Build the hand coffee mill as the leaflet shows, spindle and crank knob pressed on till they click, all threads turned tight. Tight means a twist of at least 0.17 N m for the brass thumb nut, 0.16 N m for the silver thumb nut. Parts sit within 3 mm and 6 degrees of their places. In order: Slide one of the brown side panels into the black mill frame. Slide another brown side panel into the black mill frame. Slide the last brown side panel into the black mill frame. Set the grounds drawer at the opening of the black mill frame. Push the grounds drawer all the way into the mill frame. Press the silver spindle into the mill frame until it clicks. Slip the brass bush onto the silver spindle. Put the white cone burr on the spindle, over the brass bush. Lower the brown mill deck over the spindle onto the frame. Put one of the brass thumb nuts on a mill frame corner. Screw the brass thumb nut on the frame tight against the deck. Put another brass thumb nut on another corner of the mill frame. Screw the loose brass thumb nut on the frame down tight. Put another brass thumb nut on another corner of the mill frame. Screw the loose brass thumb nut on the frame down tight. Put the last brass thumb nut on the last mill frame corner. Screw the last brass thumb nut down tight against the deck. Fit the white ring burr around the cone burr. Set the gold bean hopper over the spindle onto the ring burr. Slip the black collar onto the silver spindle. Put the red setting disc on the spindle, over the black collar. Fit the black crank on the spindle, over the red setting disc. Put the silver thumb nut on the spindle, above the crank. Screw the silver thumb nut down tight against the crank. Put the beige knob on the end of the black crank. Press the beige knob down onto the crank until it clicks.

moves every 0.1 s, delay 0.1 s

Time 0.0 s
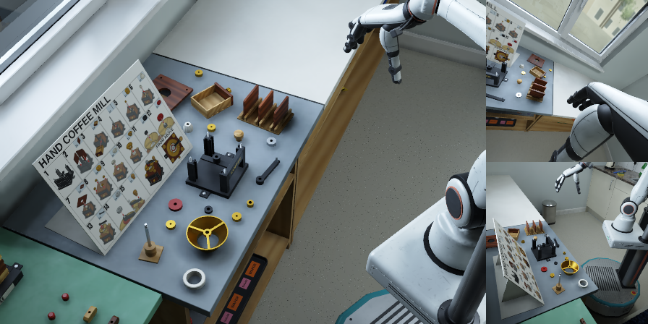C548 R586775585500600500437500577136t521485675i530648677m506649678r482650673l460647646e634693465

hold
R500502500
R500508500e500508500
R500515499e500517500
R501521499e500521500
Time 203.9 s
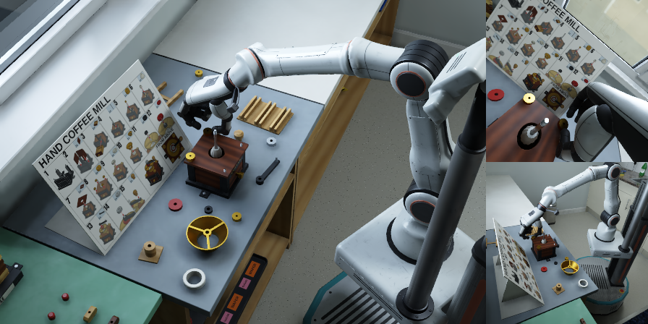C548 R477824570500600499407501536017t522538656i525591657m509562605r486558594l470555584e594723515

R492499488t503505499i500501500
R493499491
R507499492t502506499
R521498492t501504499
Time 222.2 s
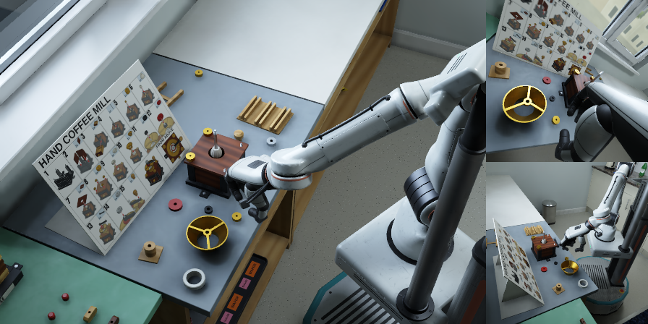C548 R505831510500600500442500581020t524538655i524596656m509562605r486557594l469555585e619720503

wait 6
R501500501
R501500502
hold
hold
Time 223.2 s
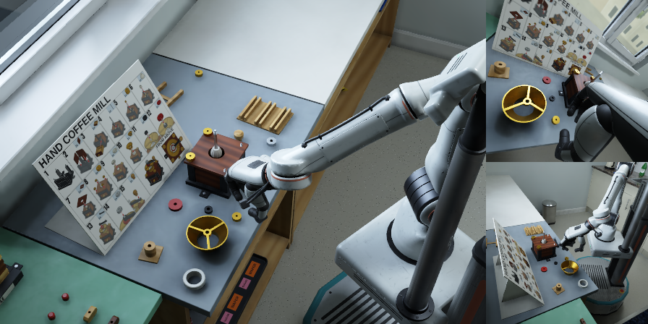C548 R505832511500600500442500581020t524538655i524596656m509562605r486557594l469555585e619720503

hold
R497505503
R492511505
R487519508
R486524509
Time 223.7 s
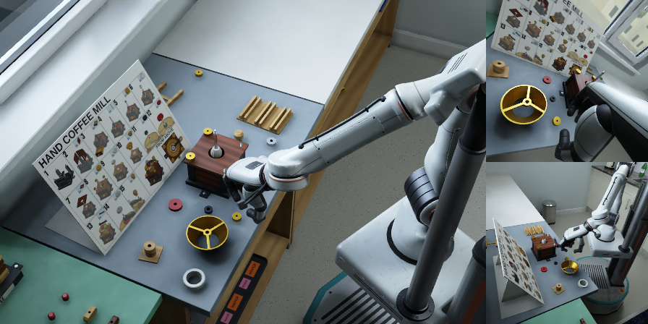C548 R503835512500600500442500581020t524538655i524596656m509562605r486557594l469555585e613720502

R491526507
R497523503
R501518501
R501511500
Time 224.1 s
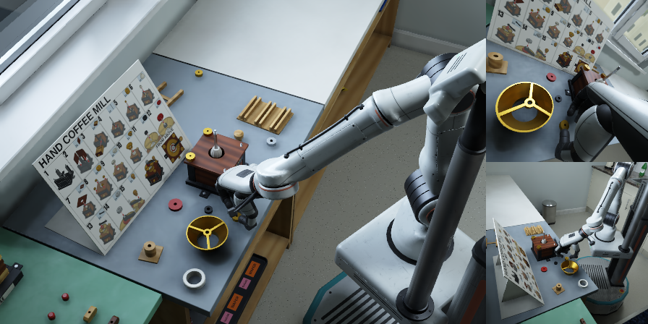C548 R499846514501600500442500581020t524538655i524596656m509562606r486557594l469555585e605720501

R501505500
hold
hold
Rt501503500i500498501
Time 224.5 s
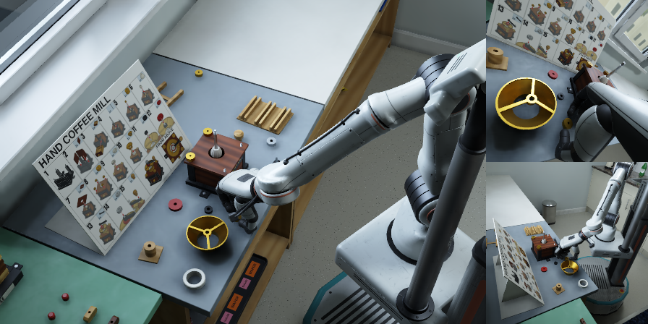C548 R499848514500600500442500581019t524538655i524595656m509562605r486557594l469555585e604720501

Rt501505500i500496501
hold
Rt500503500i500496501
Ri501496501
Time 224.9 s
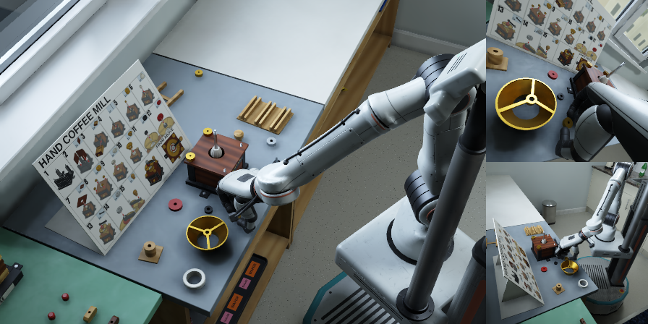C548 R499848514499600500442500581013t525543655i524592656m509562605r486557594l469555585e604720501

Ri501495501
Rt500502500i500495500
Rt500503500i500495500
Rt500499500i499500500
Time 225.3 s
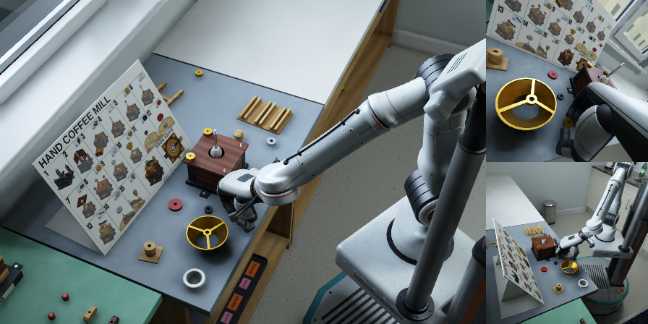C548 R499848514499600500442500581009t524544655i525587656m509562605r486557594l469555585e604720501

Rt500501498i500498499m500500498r500500499l501500498
Rt501504498i501496498m500499495r500500496l501501496
Rt501505498i501495498r500500496
Rm500500495r500500496l501501496
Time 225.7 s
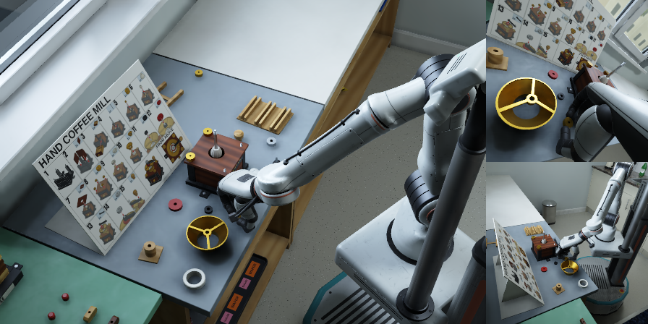C548 R499848514500600500442500581008t525545654i525586655m509561601r486557590l470556581e604720501

Rt500505499i501495499m500500495r500500496l501501496
Rm500500496r500500496
Rm500500496r500501496l500501497
Rt500506498m500500496r500501496l500501497
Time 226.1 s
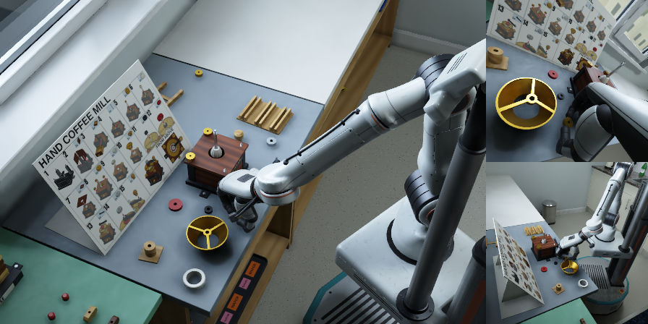C548 R499848514500600500442500581007t525545654i526586656m509561596r486557586l470557577e604720501

R501499500m500500496r499501496l500501497
R501493500m500501496r499501496l500501497
R503485500
R508474497t500504498i500495498m500502498r500502498l500501498
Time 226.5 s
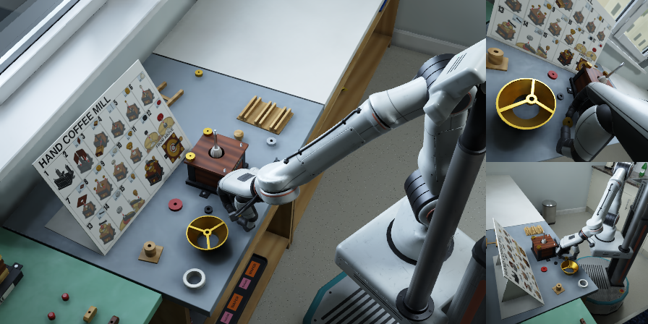C548 R500845514500600500442500581007t525545654i526586656m509562590r486558581l469559573e606720502

R513465495t500502499i500497499l500500499
R517458494m500501502r500502501l501499501
R519455496500499499500l501499502
R518458506500496499500t501504499i501496498m500500501l501500501
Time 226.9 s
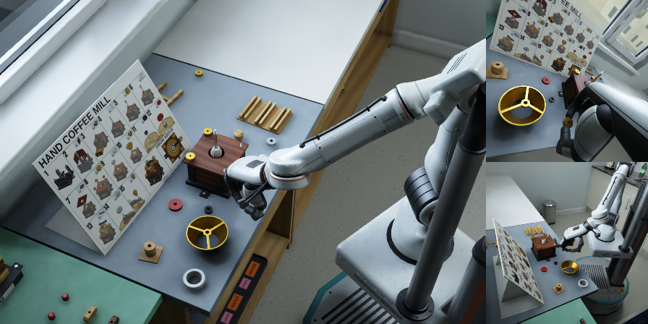C548 R506828512499600501442499581009t524545654i525586656m509564591r486560581l469558574e622720504

R516465517500493500500i501495498m500500499r499500499
R513477532500489500500t500505499m500500498r499501498l500501499
R509487543500486500500i501494498
R505494549500485500500t500506498l500500499
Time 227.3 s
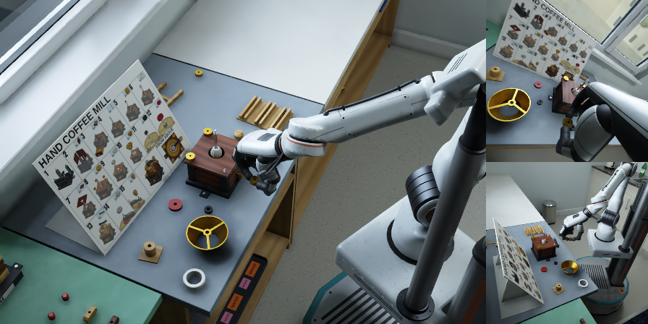C548 R511817524499600500429500571008t524545654i525586656m509564590r485561580l469560573e637722503

R501498550501485500500
R494499548501487501500
R487499547501489502500
R483499543502491502500
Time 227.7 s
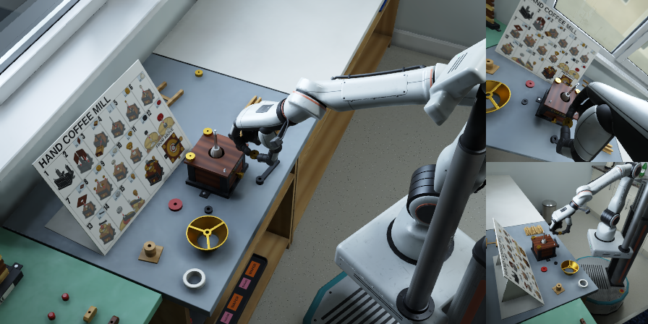C548 R508817545499600499416500554008t524545654i525585656m509564590r485561580l468559572e632721497

R482500537502492501500
R487502526501495501500
R492504516501497501500
R497504506
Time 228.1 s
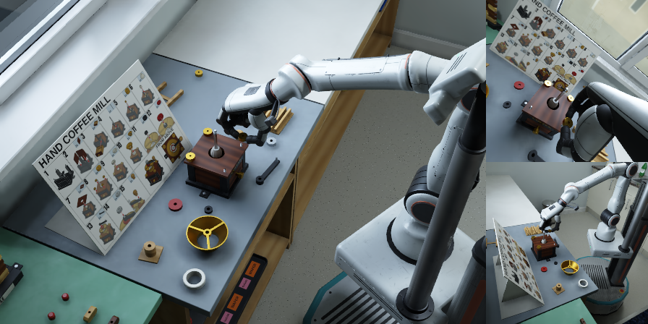C548 R502818557498600500411499546008t524545654i525585656m509564590r485561580l468559572e621720501

R499503501
R500502500
hold
hold
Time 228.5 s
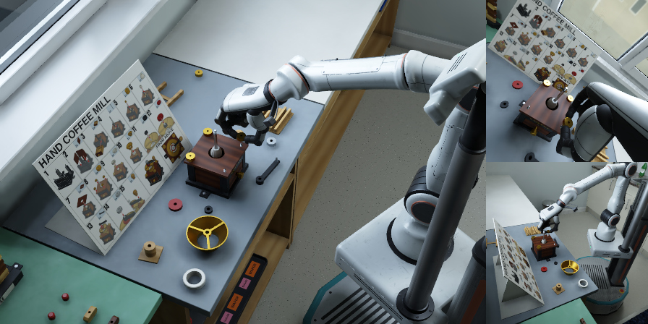C548 R502819558498600501411498546008t524545654i525585656m509564590r485561580l468559572e620720501

hold
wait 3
R502504499500500501500
R502507498501500502500
R502506499
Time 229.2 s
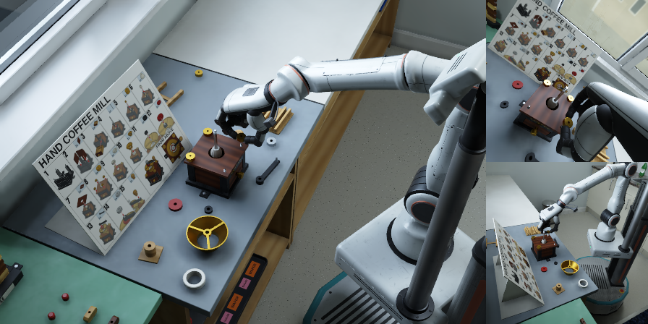C548 R502820557497600501411497546008t524545654i525585656m509564590r485561580l468559572e621720501

R501502500500500501500
R500502501
R500502501
R500503501
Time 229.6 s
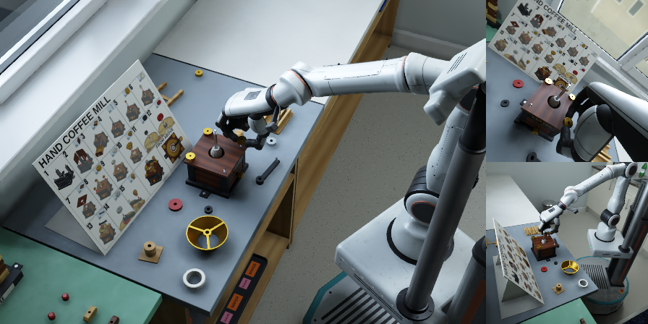C548 R502822557496600501411496546008t524545654i525585656m509564590r485561580l468559572e620720501

R500503502
R501502501
hold
R501500499
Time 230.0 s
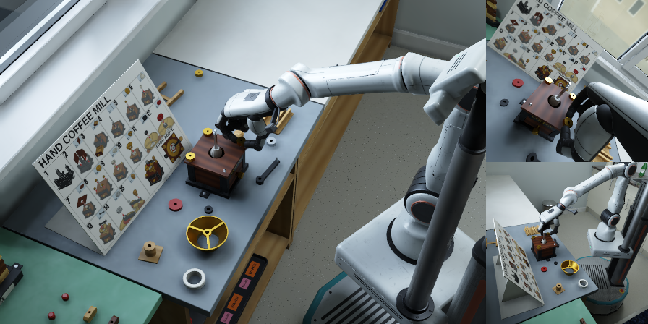C548 R502823557496600501411496546008t524545654i525585656m509564590r485561580l468559572e620720501

hold
hold
R501499500
hold
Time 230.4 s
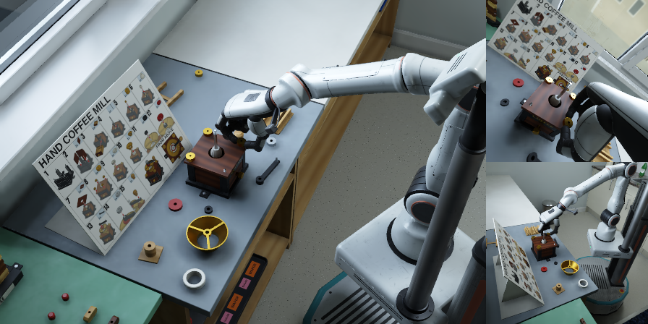C548 R502823557496600501411496546008t524545654i525585656m509564590r485561580l468559572e620720501

hold
R501500500t501509497i502491496l501500501
R501501500t501508497i501492496l501500500
R501501500t500502499i500497499l501500500
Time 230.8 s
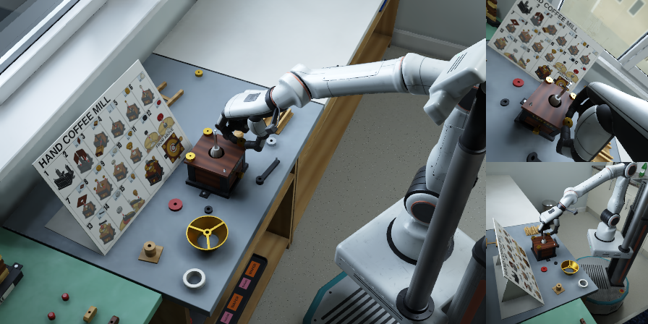C548 R502824557496600501411496546008t525545654i526585656m509564590r485561580l469559573e620720501

Rt500499500i500501500l500500499
R501500500t500498500i500501500l499500500
Rt500498500i500502500
Rt500497500i500502500l501500500
Rt500496500i500504500l501500500
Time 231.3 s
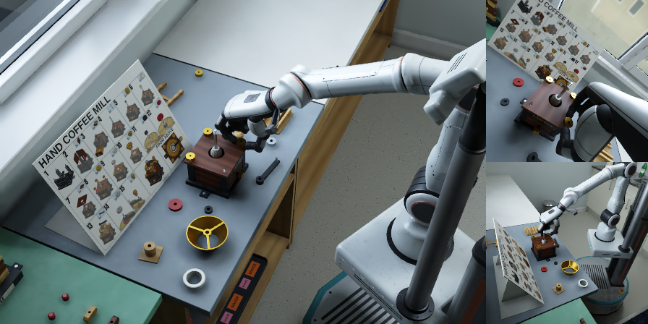C548 R502824557496600501411496546012t524543654i525588657m509564590r485561580l468559572e620720502

Rt500498500
Rm500499507r501497504l501499502
Rm500498510r500498504l502496505
Ri499501499m500498511r500497509l502497508
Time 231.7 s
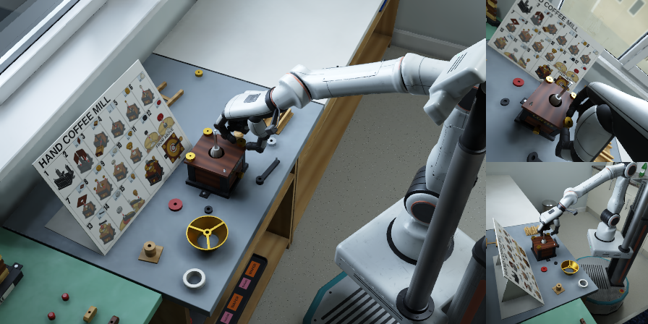C548 R502824557496600501411496546015t524540654i525591657m509562596r486559583l469557575e620720502

R501498500499500498500m500500508l500500505
R501497502499500496500r500500505l501500504
R499498510499500497500m499501503r500500503l501500502
R498499515r500500503l501500502
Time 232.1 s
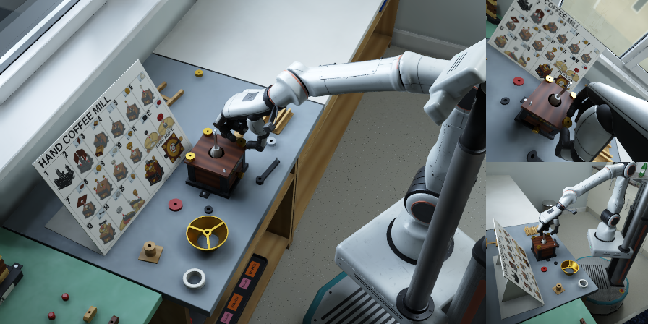C548 R502824559500600500411500546016t524540654i524593656m509562604r486558590l470556581e617719503

R497499507m500500501r500500503l500500503
R495499495t500502500r500500502
R494499489
R492499488t502504499
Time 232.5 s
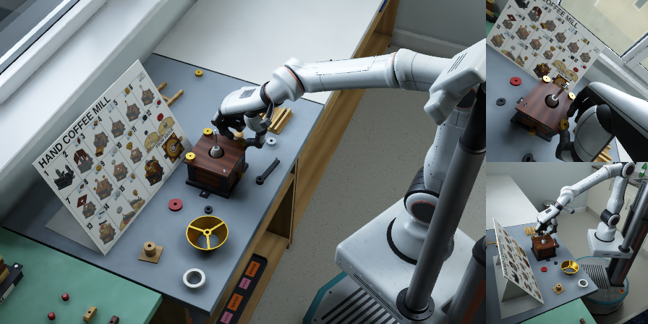C548 R500824559500600500411500546019t522537655i524593656m509562605r486558593l469556584e616719504

R489499490t503505499
R490499491t503506498
R505499491t502507498
R521499490
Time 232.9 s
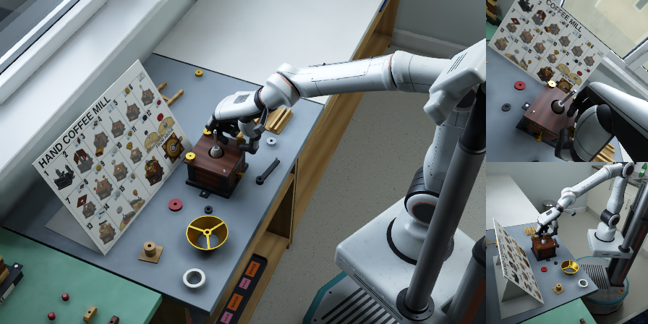C548 R498824554500600500411500546014t525542654i524593656m509562605r486558593l469556584e616719503

R521499497t499500500
R512499507t499498501
R508500512t499497501i500498500
R510500512
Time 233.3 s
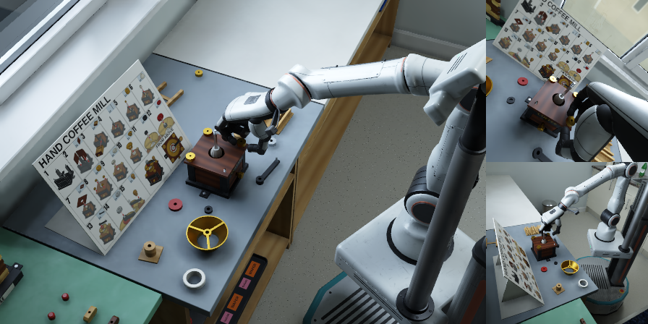C548 R504823556499600500411499546016t525542655i524596657m509562605r486558593l469556584e621720501

R512500510
R511501508i501494499
R496501510i501493498
R481500511
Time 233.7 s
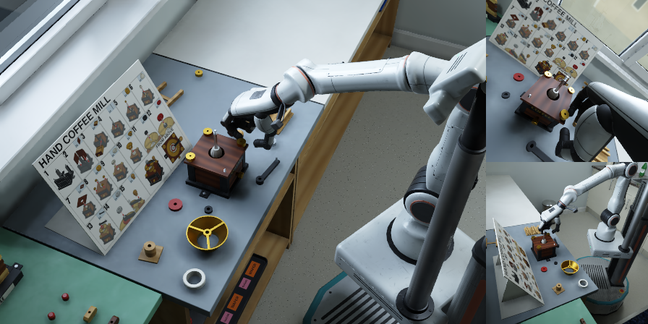C548 R506824560500600500411500546015t524541655i525592657m509562605r486558593l469556584e620720501

R481500503i500498499
R490499492i500501500
R494498488i500502501
R492499488t503503499
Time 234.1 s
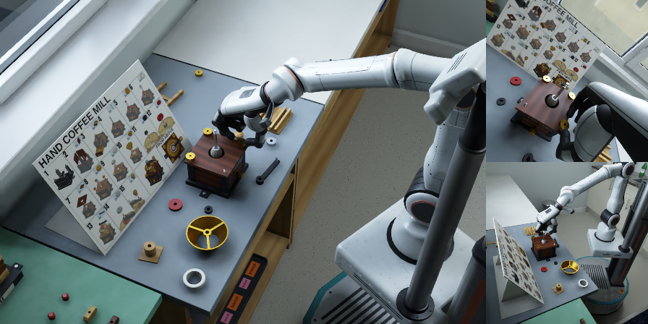C548 R500824559500600500411500546018t522537655i525591656m509562605r486558593l469556584e616719504

R490499490t503505499
R491499492
R505499491t501506499
R520499490
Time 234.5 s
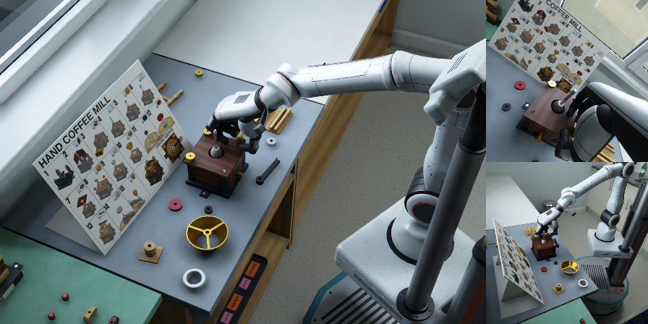C548 R498824554500600500411500546014t525542655i525592657m509562605r486558593l469556584e616719503

R521499497t500501500
R513499507t499498500
R508500512
R509501513
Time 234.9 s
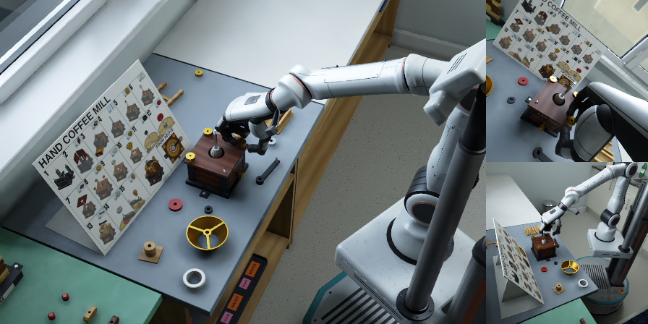C548 R504823556499600500411499546016t525542655i525596658m509562605r486558593l469556584e621720501

R512501510i500496498
R511500508i500495498
R497500510i500494498
R481500511i500494498
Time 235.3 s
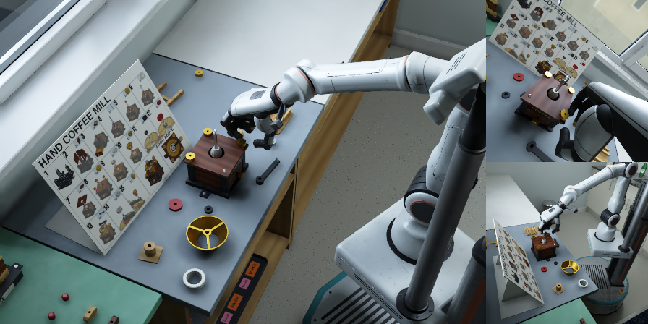C548 R506824560500600500411500546015t524541655i524592656m509562605r486558593l469556584e620720501

R481500503i500498499
R490499493i500501500
R494498488
R492499487i500501501
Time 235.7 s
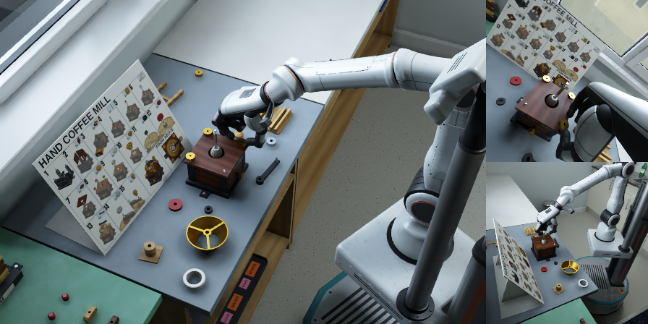C548 R500824559500600500411500546018t522538655i525592656m509562605r486558593l469556584e616719504

R489500490t503505499
R491499492t503506499
R506499491
R520499489t501505499
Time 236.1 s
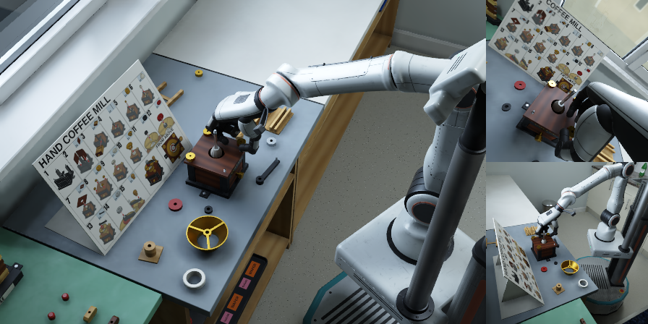C548 R498824554500600500411500546014t525542655i525592657m509562605r486558593l469556584e616719503

R518499492t500501500
Rt499498500
hold
hold
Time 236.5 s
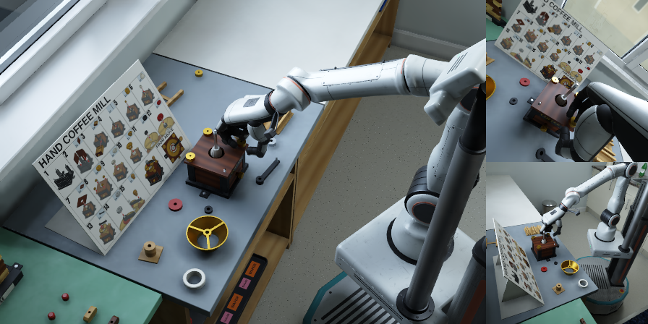C548 R503824552500600500411500546014t525542654i525592657m509562605r486558593l469556584e621720501

R503499506500499499500
R506499510
R508499512
R510500513
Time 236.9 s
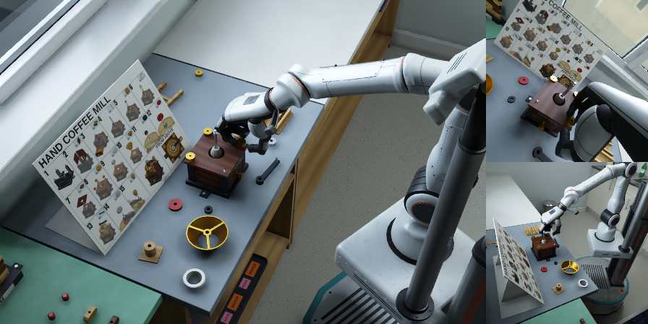C548 R504823556500600500411500545016t525541654i524595658m509562605r486558593l469556584e620720501

R512500511
R511501508i500495498
R497500509i500494498
R482500510
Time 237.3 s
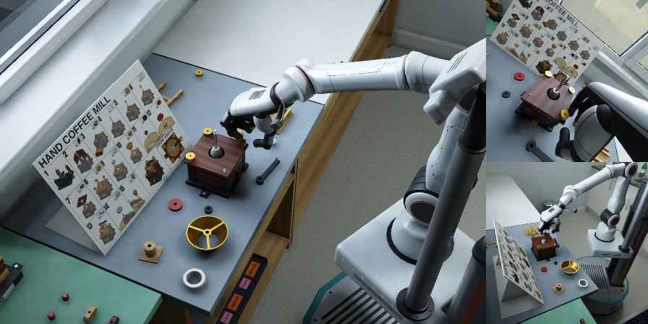C548 R506824560500600500411500546015t525541654i524592656m509562605r486558593l469556584e619720502

R481500503i500498499
R489500493i500501500
R493498488
R492499487
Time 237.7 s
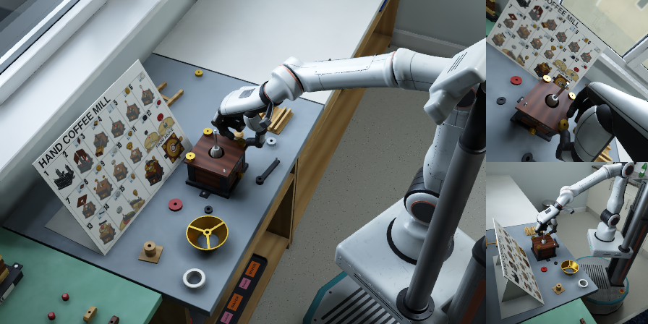C548 R500824559501600500411501545019t522537655i525592656m509562605r486558593l469556584e615719504

R490500490t503505499
R491500492t503507499
R506499491t502507499
R521499490
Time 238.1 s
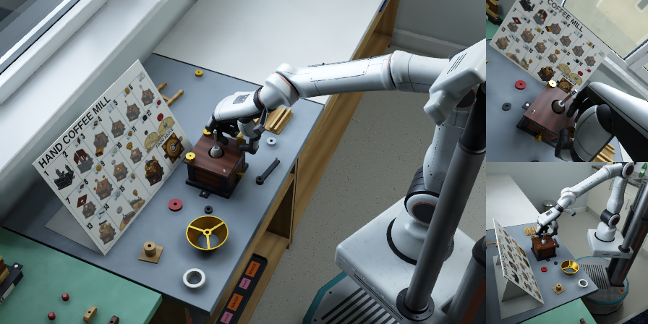C548 R498824554501600500411501546013t525542655i525592656m509562605r486558593l469556584e616719503

R521499498t500500499
R512499507t499498500
R508500511
R510501513
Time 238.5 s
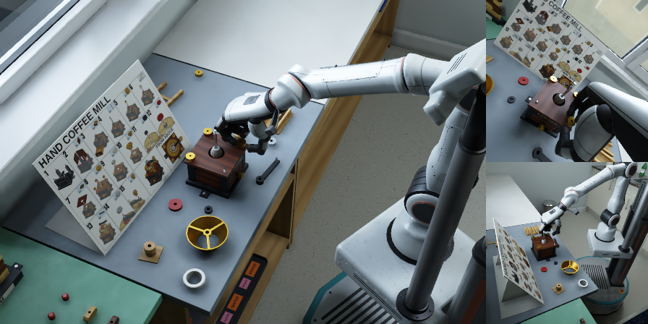C548 R504823556500600500411500545015t525542654i524595657m509562605r486558593l469556584e620720501

R513501511
R511500508i500495499
R496500509i500494499
R481500511
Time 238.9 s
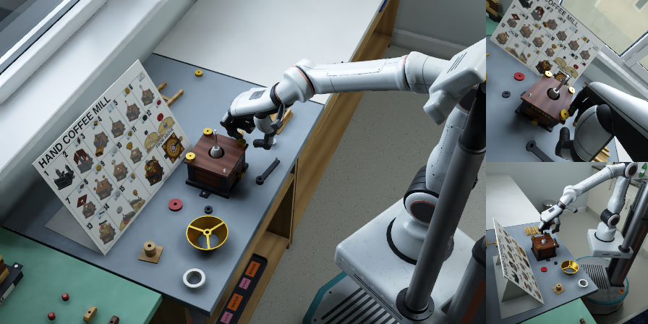C548 R506824560500600500411500546014t525541655i524592657m509562605r486558593l469556584e619720502

R482500503i500499499
R490499493i500501500
R493498488t501501500
R492500487
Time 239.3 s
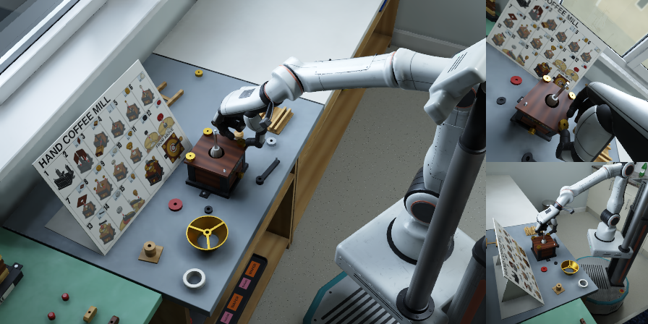C548 R500824559501600500411501545018t522537656i525591656m509562605r486558593l469556584e615719504

R490500490t503505499i500501500
R491499492t503506498
R506499491t502507498
R521499490
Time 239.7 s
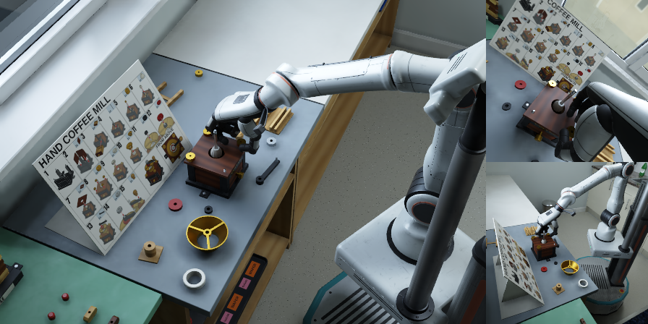C548 R498824555501600500411501546014t525542654i525592656m509562605r486558593l469556584e616719503

R521499497t500501500
R512499507t499498501
R508500512
R510501513i500497499
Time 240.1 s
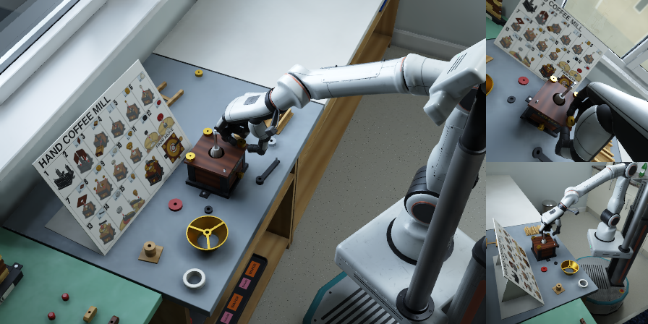C548 R504824556500600500411500545016t525542655i525596657m509562605r486558593l469556584e620720501

R512501510i500496499
R511500508i500494499
R496500509
R481500511i501494499
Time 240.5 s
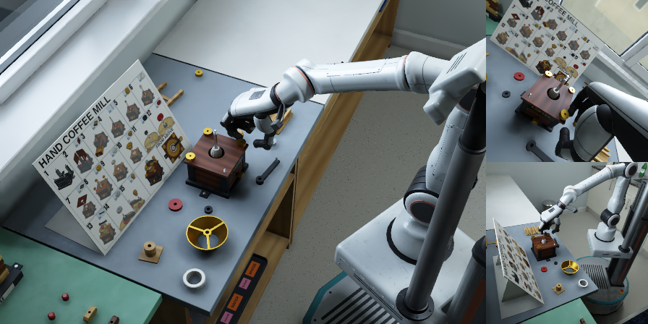C548 R506824560500600500411500546015t525541655i524592657m509562605r486558593l469556584e619720502

R481500503i500498499
R490499493i500501500
R494498488i500502500
R492500488
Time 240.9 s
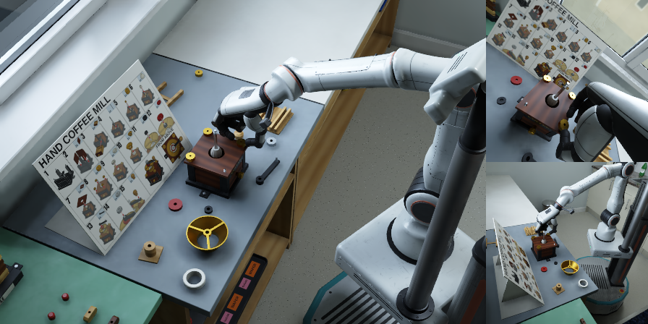C548 R500824559501600500411501545018t522537656i525591656m509562605r486558593l469556584e615719504

R489500490t503505498
R491499491t503506498
R506499491t502507498
R520499490
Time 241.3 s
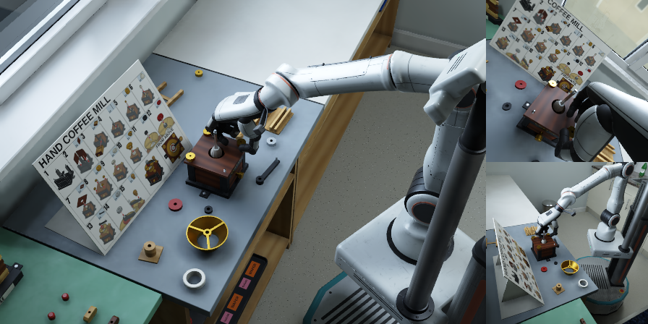C548 R498824554501600500411501546014t525542654i525592656m509562605r486558593l469556584e616719503

R518499493t499500500
R507499497t499498501
hold
hold
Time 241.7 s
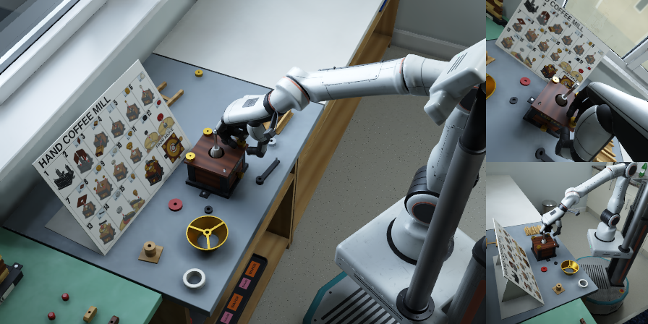C548 R502824553500600500411500546014t525542655i525592656m509562605r486558593l469556584e620720501

R504499505
R507499510
R508499512
R510500513
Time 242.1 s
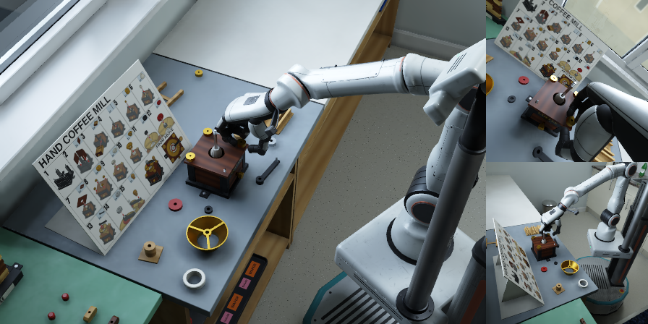C548 R504824556500600500411500545016t525541655i525596657m509562605r486558593l469556584e620720501

R512500511499501500500i500496499
R511500508i500495499
R496500509i500494499
R482500510
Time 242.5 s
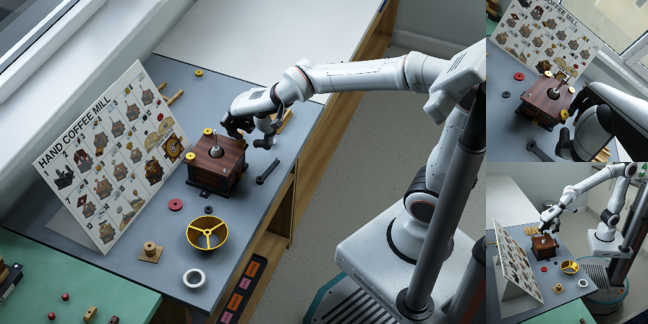C548 R506824560500600499411501546015t525541655i524592657m509562605r486558593l469556584e619720502

R482500503i500498499
R490500493i500501500
R493499488
R492499488t502503499
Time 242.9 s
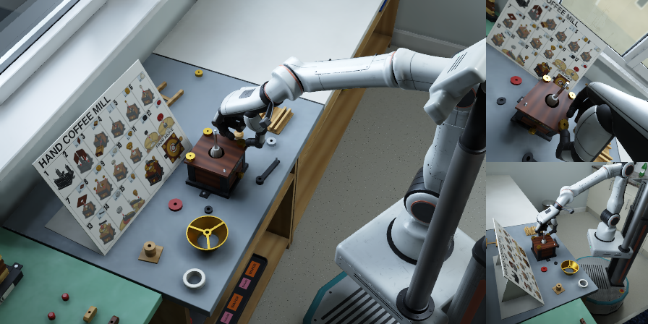C548 R500824559501600499411501546018t522537656i525592656m509562605r486558593l469556584e615719504

R490499490t503505499
R491500491t503506498
R506499491t502506498
R521499491t501505499
